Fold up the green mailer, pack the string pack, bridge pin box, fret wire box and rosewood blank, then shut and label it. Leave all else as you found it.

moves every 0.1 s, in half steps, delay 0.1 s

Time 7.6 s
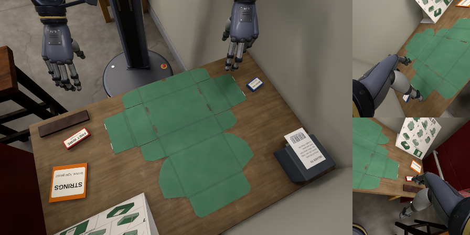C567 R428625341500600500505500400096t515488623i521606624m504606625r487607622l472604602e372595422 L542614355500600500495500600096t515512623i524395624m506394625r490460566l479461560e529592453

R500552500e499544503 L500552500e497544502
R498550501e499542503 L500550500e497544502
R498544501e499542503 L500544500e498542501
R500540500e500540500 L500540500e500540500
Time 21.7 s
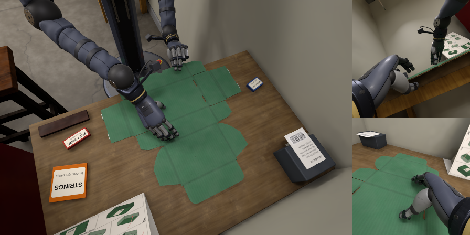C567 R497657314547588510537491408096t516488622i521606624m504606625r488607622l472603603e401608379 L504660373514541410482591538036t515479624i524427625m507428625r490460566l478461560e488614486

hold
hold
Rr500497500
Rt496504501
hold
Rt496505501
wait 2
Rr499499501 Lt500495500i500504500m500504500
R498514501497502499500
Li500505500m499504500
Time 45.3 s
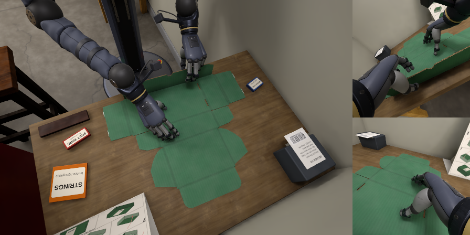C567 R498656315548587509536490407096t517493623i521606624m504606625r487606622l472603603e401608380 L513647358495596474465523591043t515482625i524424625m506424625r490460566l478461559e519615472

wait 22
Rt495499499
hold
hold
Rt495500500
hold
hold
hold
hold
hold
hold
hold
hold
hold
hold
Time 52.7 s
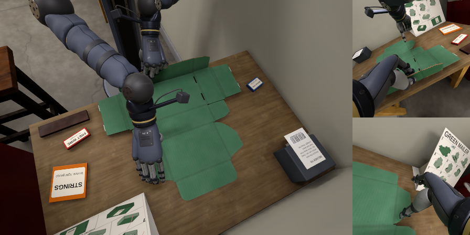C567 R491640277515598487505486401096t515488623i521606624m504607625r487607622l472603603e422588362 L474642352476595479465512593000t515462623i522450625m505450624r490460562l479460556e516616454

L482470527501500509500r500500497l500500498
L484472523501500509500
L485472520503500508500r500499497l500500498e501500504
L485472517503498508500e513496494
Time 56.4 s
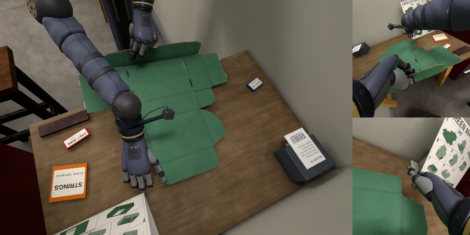C567 R483653272515598487505486401000t564595579i523572601m505575607r487570601l469562587e423587361 L466628362464591481463505593000t516463623i523451625m506450624r490458556l478458551e517616457

R500542507
R497532509
R496518512
R494508516e471524503
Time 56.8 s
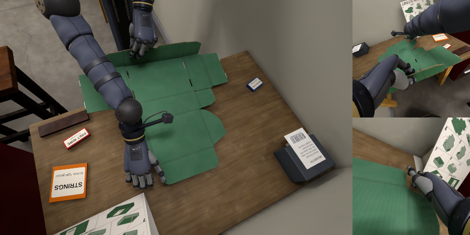C567 R483661273515598487506486401000t565595579i523572601m505575607r487570601l469562587e428584361 L466628362464591481463505593000t516463623i523451625m506450624r490458556l478458551e517616457

R492504520
R491502526
R490502531
R488500535
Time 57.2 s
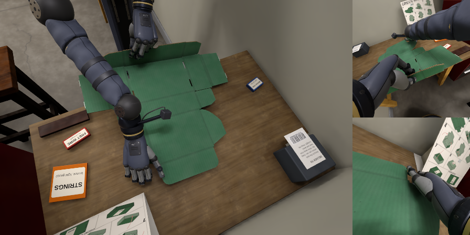C567 R481663277515598487505486401000t565595579i523572601m505575607r487570601l469562587e421590363 L466628362464591481463505593000t516463623i523451625m506450624r490458556l478458551e517616457

R486500536
R491500523
R496500508
L500500500
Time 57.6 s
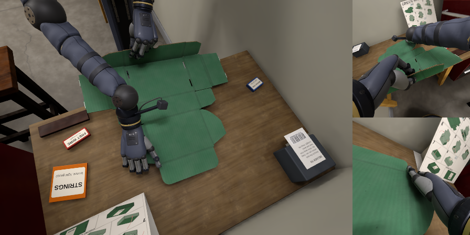C567 R479662284515598487505486401000t565595579i523572601m505575607r487570601l469562587e412597367 L466628363464591481463505593000t516463623i523451625m506450624r490458556l478458551e517616457

hold
hold
R513498498500498500500 L502524499500496493500
R524496496500496500500 L505548497498492487500i494519489m499515491
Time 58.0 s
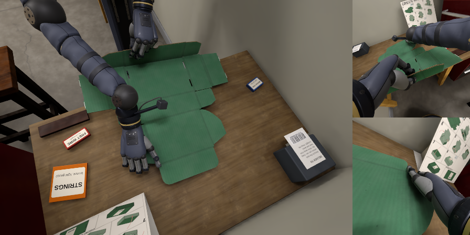C567 R478663284515598487505486401000t565595579i523572601m505575607r487570601l469562587e412597367 L466628362464591481463505593000t516463623i523451625m506450624r490458556l478458551e517616457

R529496497500494500500 L508556497499490484500
R527496496500494500500 L508552497499490484500
R525496497500494500500 L508546497497492485500e492502506
R522496497 L505540497498492487500
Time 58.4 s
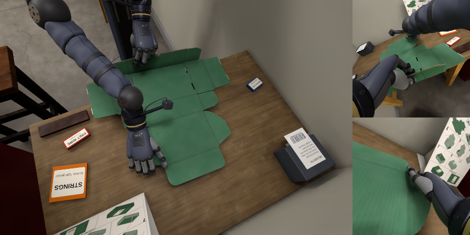C567 R484662283515598488509486401000t565595579i523572601m505575607r487570601l469562587e417594365 L468639362476594478458510590000t515463623i523452624m506450624r490458556l478458551e514617460

R518498497500496500500 L505532497498494489500
R516498499 L503524498500496493500t503476490i496514493m499512493
R509498499 L503516501499498496500t501491497i498505498m500504498
L500508500t500501500i501499500m500499500
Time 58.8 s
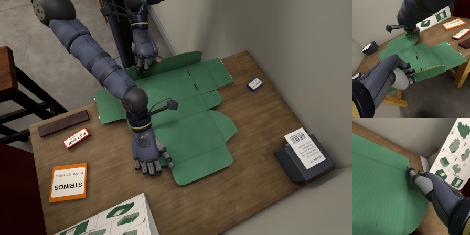C567 R488662283515598489512487402000t565595579i523572601m505575607r487570601l469562587e422592365 L469647361484596476455515588000t515463623i523452624m506450624r490458556l478458551e512617460

Ri500500499 L501506502t500502500i502498500m498498500
Lt500503500i501497500m499497500
L500502500t500503500i500496500m500496500
Lt500512500i501484500m500485500r500500503l500502504
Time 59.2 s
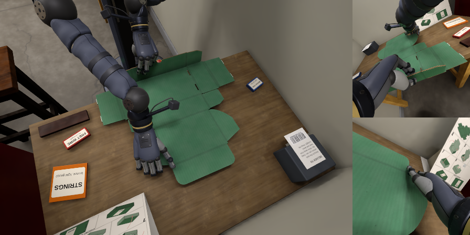C567 R489661283516598489512487402000t565595579i523572601m505575607r487570601l469562587e422591365 L470648361485596475455515588002t515466623i524449625m506448625r490458556l478458551e512617461

Lt500517501i500483501m500480501r500501504l500501503
L500498500t500513501i500482501r500502507l501502506
R500500500500498500500 L502490503500502500500t500505500r500501504l501500503
Ri500500501 L507478507500506500500i500494500r500499503l500500503
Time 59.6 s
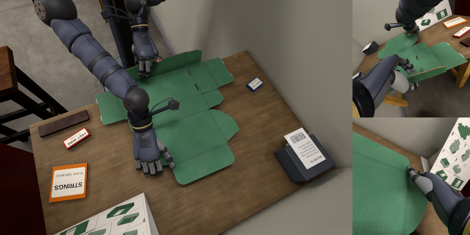C567 R489661282516598489512487402000t565595579i523572600m505575607r487570601l469562587e422591365 L470648361485596476455515588035t515480624i524432625m506429625r490459560l478460555e512617461

L514466513501506497500t500499500m501499500r500500502l500500502
L519458516499506496500r500500502
Ri500499500 L528458522496502491500
L536460524497498485500t500499500i500501500m500501500r500501502l501501501e525494512
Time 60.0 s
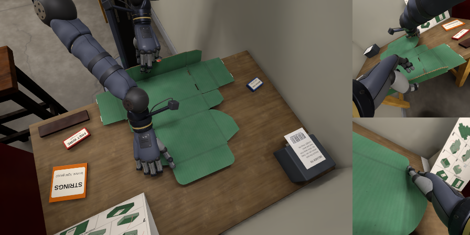C567 R489662282516598489513487402000t565595579i523572601m505575607r487570601l469562587e422591365 L472642363486596476459516590039t515480624i524426625m506426626r490459564l478460558e515617462

L546472514503496486500t500494499i500503499m500503499r500501501e529494500
L555482499509496492500t500499500i500501500m500501500r500501501
L559490484514496495500
L558496475513498498500
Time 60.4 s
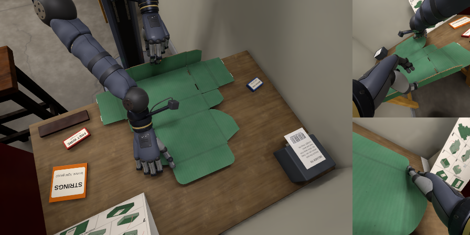C567 R489661283516598489513487402000t565595579i523572601m505575607r487570601l469562587e422591365 L482635366495597477459519589034t515477624i524428625m507428625r490460566l479461559e521615462

L554508465511500502500
Ri501501500 L545522459509500506500
L532536461507500507500
Ri500501499 L520546469505500507500
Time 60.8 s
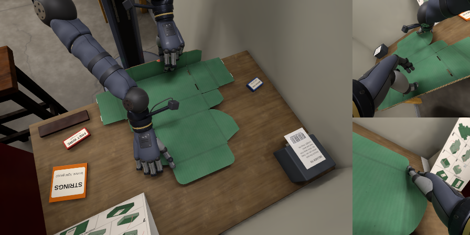C567 R489661282516598489513487402000t565595579i523572601m505575607r487570601l469562587e422591365 L494637359493599486458510590037t515479624i524427625m507427626r490460566l479461559e526614456

L511556480
L505566489e501500504
L501562497
L502548499
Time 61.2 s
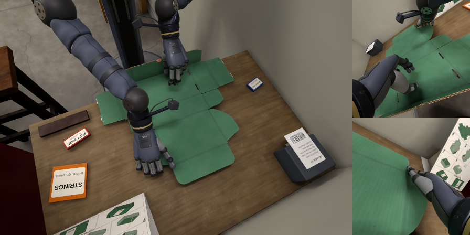C567 R489662282516598489513487402000t565595579i523573600m505575607r487570601l469562587e422591365 L497649354490599488458507590037t515479624i524427625m507427626r490460566l479461559e527613455

L498526501
L498508501
Ri500499501
hold
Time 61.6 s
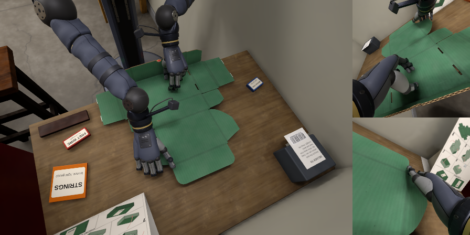C567 R489662282516598489513487402000t565595579i523572601m505575607r487570601l469562587e422591365 L497656354491599488458507590037t515479624i524427625m507427626r490460566l479461559e526614456

L500502500
L500512500
R500496500499500498500 L500522500
R501488502499500496500 L499520503
R498480501500500493500
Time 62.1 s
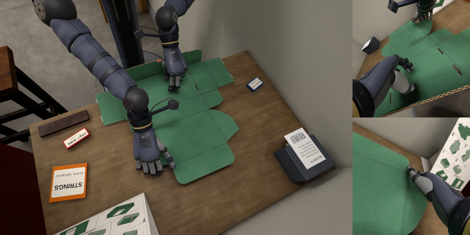C567 R489661283516598488513486402000t565595579i523572602m505575607r487570601l469562587e422591365 L497657354490599487458508590037t514479624i524427625m507428626r490460566l479461559e525614456

R498470501503500491500i500500499
R498464504502500489500
R495458506501500487500
R494454509503500486500 Lt502501501
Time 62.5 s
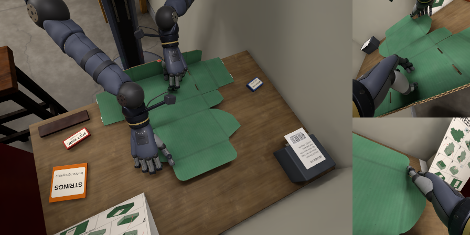C567 R489655284523597489512486402000t565595579i523572601m505575607r487570601l469562587e415595365 L497657354490599488458507590036t514478624i524427625m507428625r490460566l479461559e525614456

R492450513503500486500i500501499
R491448518503500486500e451512502
R488444525503500483500 L501520502
R484444533504500481500 Lt502500501m499498501
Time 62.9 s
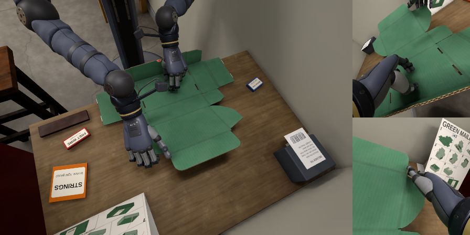C567 R487644287533594490510486401000t565595579i523573601m505575607r487570601l469562587e405598366 L497657354490599487458507590036t514479624i524427625m507428625r490460566l479461559e525614456

R480446538504500478500i500499500 Lt503500501
R477450545504500481500
R476456553504498488500i500498500
R474460557507496495500
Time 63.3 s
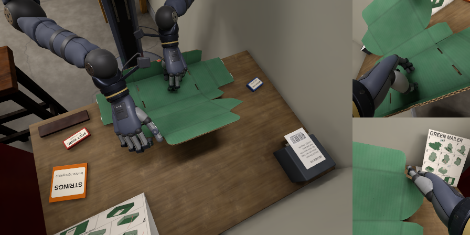C567 R483631296546588492508487401000t565595579i523574601m505575607r487570601l469562587e393602371 L497656354490599488458507590036t514479624i524427625m506428625r490460566l479461559e525614456

R472466561507494500500i500497499 L502520503500500500500t504501501m500498501
R468472563506492501500e449500514
R466480567508490502500e444498514 L501520502t504501501
R466486567510488500500e447498515
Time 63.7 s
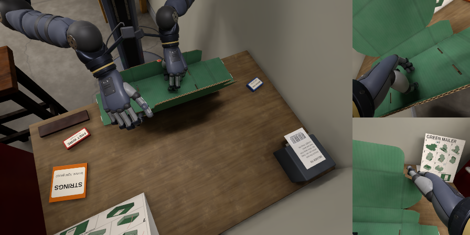C567 R477623310548588497511490401000t565595579i523572601m505575607r487570602l469562587e383604375 L497657354490599488458507591036t515479625i524427625m506427626r490460566l479461559e526614456

R468492566509488503500e451498517 Lm500501500
R468498563509488506500e457496515
R471508564508488509500e461496514
R475512559508490512500i500501500e469496512
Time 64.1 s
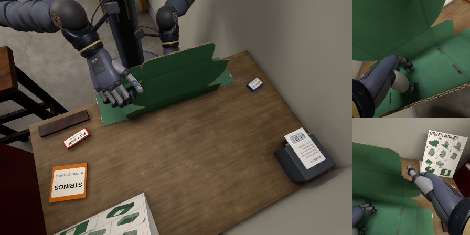C567 R470621325546589507520497402000t565595579i523571601m505575607r487571602l469562587e372604379 L497657354490599488458507591036t515478625i524427625m506427626r490460566l479461559e526614456

R484512540505494511500
Rr500498500 Lt504502500
R510498476498502497500
R525492441494508492500
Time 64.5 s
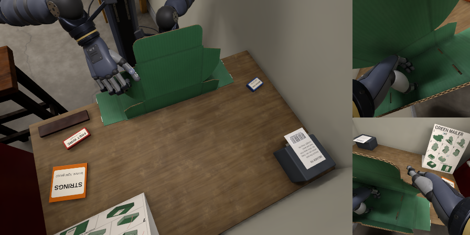C567 R465623335540591511525502403000t565595579i523572601m505575607r487571602l469562587e368603381 L497657354490599488458507591036t515478625i524427625m506427626r490460566l479461559e526614456

R534492423493512490500
R538496418492512488500
R538506421493512490500
R537516423491512494500
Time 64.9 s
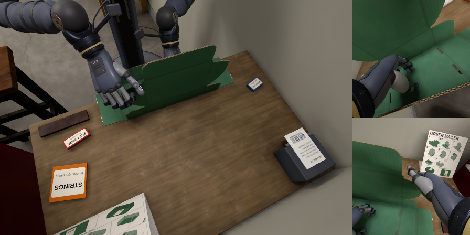C567 R472621320546588504518495402000t565595579i523572601m505575607r487569602l469562587e375604377 L497657354490599488458507591037t515479624i524427625m506427626r490460566l479461559e526614456

R538526425489512498500r500500499 Lt504502501
R536530432490512500500e552498484
R523520455
hold
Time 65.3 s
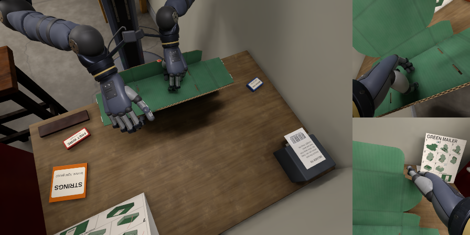C567 R480626305548587495510489401000t565595579i523572601m505575607r487569601l469562587e387604373 L497657354490599488458507591037t515479624i524427625m506427626r490460566l479461559e526614456

R501502497498502501500r500500501
hold
Ri500500501
hold
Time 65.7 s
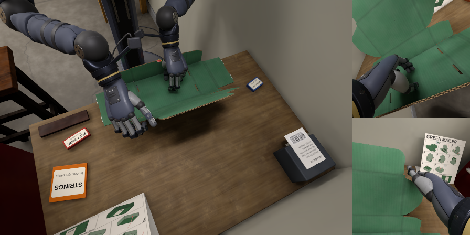C567 R481626303548588493508488401000t565595579i523572601m505575607r487569602l469562587e388604373 L497657354490599488458507591036t515479624i524427625m506427626r490460566l479461559e526614456

hold
R501504494
hold
R501502494i499500499
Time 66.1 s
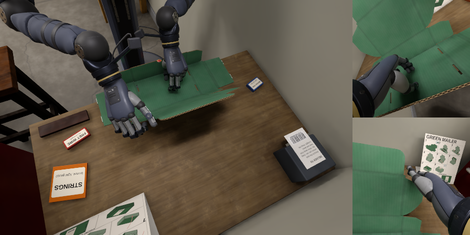C567 R481627303548587493508488401000t565595579i523573602m505575607r487569602l469562587e388604373 L497657354490599488458507591036t515479624i524427625m506427626r490460566l479461559e526614456

Lt503502501
R501502497 Lt503502502
hold
Ri501499500 Le484506511
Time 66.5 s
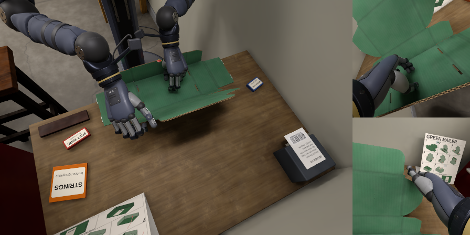C567 R481627302548587493508488401000t565595579i522573601m505575607r487569602l469562587e389604373 L497657354490599488458507591036t515479624i524427625m506427626r490460566l479461559e526614456

Le459514521
Le438518526
Lt503502500e429518527
R501502497 Le427514524
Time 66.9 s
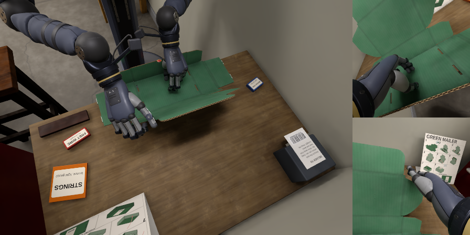C567 R481627302548587493508488401000t565595579i523572601m505575607r487569602l469562587e389604373 L497656354490599488458507591036t515479625i524427625m506427626r490460566l479461559e519616458

Le445510519
Lt503503500
hold
Ri500500499 Lt503503500
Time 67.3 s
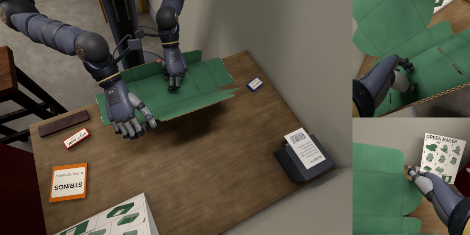C567 R481627302548587493508488401000t565595579i523572601m505575607r487569602l469562587e389604373 L497657354490599488458507591036t515478625i524427625m506427626r490460566l479461559e509618461

hold
Lt503505500i500499500m501498499
L507508503501502502500t503514500i500490500m501490499e518498502
L517492503504506502500t503525500i500482500m500482500e538494498
L532484504504506499500t501527499
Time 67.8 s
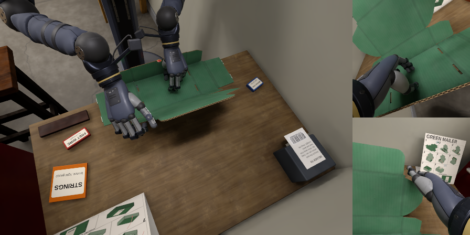C567 R481627302548587493508488401000t565595579i523572600m505575607r487569602l469562587e389604373 L497657354489599489459506591041t517480624i524425625m507425625r490460566l479461559e510618461

Ri500500501 L545482508503502501500t498512500
L571488519504494499500t497498500
L601494530505488497500t497493501
L623498537505482497500
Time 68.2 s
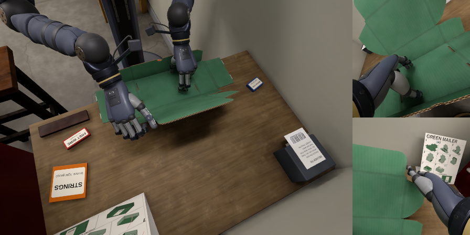C567 R481627302548587493508488401000t565595579i523572601m505575607r487569602l469562587e389604373 L508654357489599493459503591078t516503624i524409625m506409626r490460566l479461559e519616462

L636500542505478497500e558478538
L630498541505480497500t500499500
L614498538505482497500
L577500527503486498500
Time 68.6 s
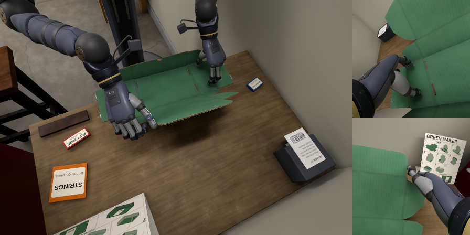C567 R481627302548588493508488401000t565595579i523572601m505575607r487569602l469562587e389603373 L536654365493600495447500585073t515498625i524409625m506409626r490460566l479461559e530612469

L538504513501492497500
L515514504
L506524501
L500526500
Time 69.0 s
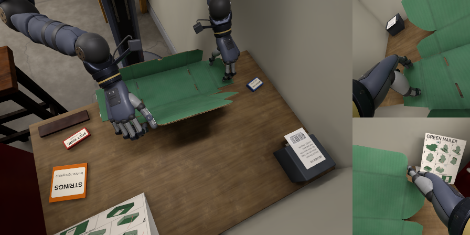C567 R481627302548588493508488401000t564595579i523572601m505575607r487569602l469562587e389603373 L547655369494600495441500581073t515497624i524409625m506409626r490460566l479461559e534610472

L498522501
R493492515502498499500 L497518502
R485484535504498499500 L497518502
R477478558507496500500
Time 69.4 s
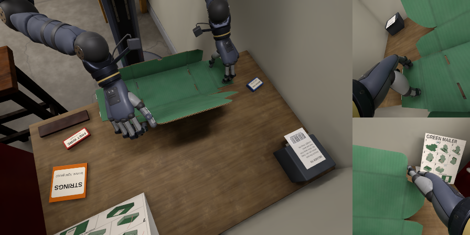C567 R480626303548587494509488401000t564595579i523572601m505575607r487569602l469562587e388603373 L547657369495600494441502581073t515497624i524409625m506410625r490460566l479461559e533610472

R469476575508494502500 Lm501498501
R465484583511492505500
R465498583511490509500r500500499e450500520 Lt501499500
R468508583510488510500e453498516 Lm501497501
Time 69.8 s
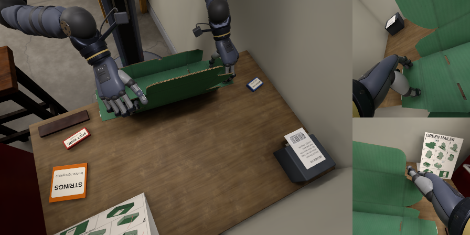C567 R473621319547588500512494401000t564595579i523572601m505575607r487570602l469562587e379605378 L547657369495600495441502581073t515498624i524409625m506410625r490460566l479461559e533610472

R469512582511486512500e456498518
R472520580512484514500
R477530579511484516500
R481542571509490516500
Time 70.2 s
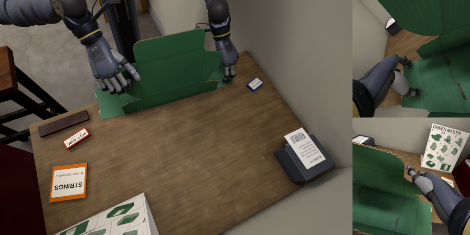C567 R466624337539591511522502403000t564595579i523572601m505575607r487570601l469562587e369605383 L547657369496600495441502581073t514497624i524409625m507410625r490460566l479461559e533611472

R487548558507494510500 Lm500496502
R491554547505496507500
R493558539504498502500
R496550529r500500501 Lt502499501
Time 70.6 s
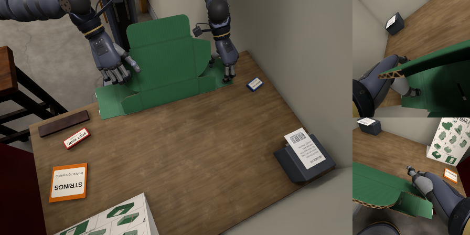C567 R462634351530594517527509404000t564595579i523572601m505575607r487570601l469562587e365606389 L547657369496600494441502581073t514497624i524409625m507410625r490460566l479461559e533611472

R500536517503500501500
R502520506
R503510501r500500501 Lm500496501
R503506501 Lm500495501
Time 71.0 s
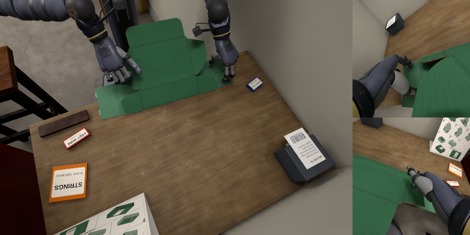C567 R461641356530593519528510404000t564595579i523572601m505575606r487570601l469562587e363607394 L547657369496600494441502581072t514497625i524409625m506410626r490460566l479461559e533611472

R502506499m501501501
R502506499m501501502
hold
hold
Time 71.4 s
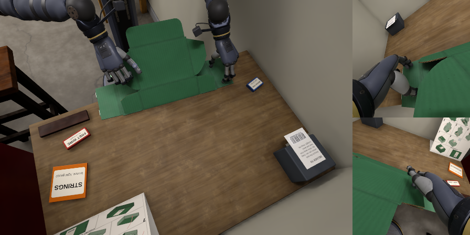C567 R461642356530593519528510404000t564595579i523572601m505575606r487569602l469562587e363607394 L547657369496600494441502581072t514497625i524409625m506410625r490460566l479461559e533611472

Lt503500500
hold
Rm499501502 Lm500494500
R502506499
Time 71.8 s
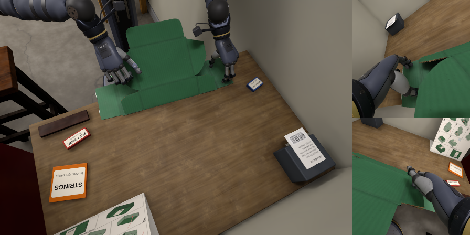C567 R461642356530593519528510404000t564595579i523572601m505575607r487570602l469562587e363607394 L547657369496600494441502581072t515497625i524409625m506410625r490460566l479461559e533611472

hold
Rr500500499 Lt503501500
R503504498m500501501
hold
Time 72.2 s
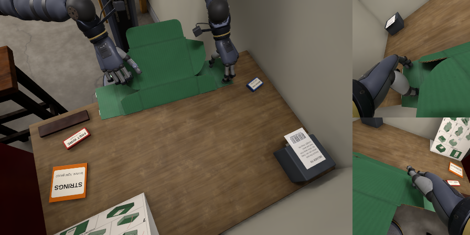C567 R461642356530593519528510404000t564595579i523572601m505575607r487570602l469562587e362607395 L547657369495600495441501581072t515496625i524409625m506409625r490460566l479461559e533611472

hold
Lm500494501
Lt504501499
hold
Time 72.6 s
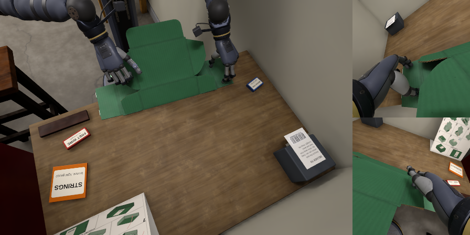C567 R461642357530593519528510404000t564595579i523572601m505575607r487570601l469562587e363607395 L547657369495600495441501581072t515497624i524409625m506409625r490460566l479461559e533611472

Lm500494502
Lt503501500
hold
Lt502500501
R503504498m501501501 Lm499494501
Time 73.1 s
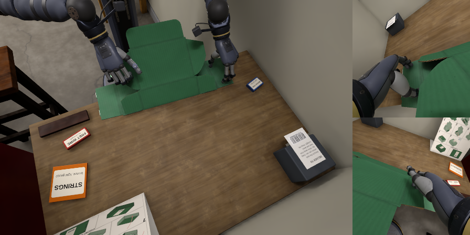C567 R461642357530593519528510404000t564595579i523572601m505575607r487570601l469562587e363607395 L547657369496600494441503581073t516497624i524409625m506410625r490460566l479461559e533611472

hold
Lt501501501
hold
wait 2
Rm499500501 Lt501500500i500501500m500498501
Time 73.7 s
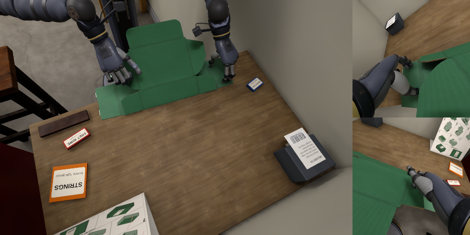C567 R461643357530593519528510404000t564595579i523572601m505575607r487570601l469562587e362607395 L547657369495600495441502581072t515497625i524409625m506410625r490460566l479461559e533611472

Lt500495500i500503500m500502500r500500499l500499499
Lt500491500i499506500m500505500r500500497l501500497
R502504499 Lt500489500m500505500
Lt500491500i500502500m500504500r500500497l501500497
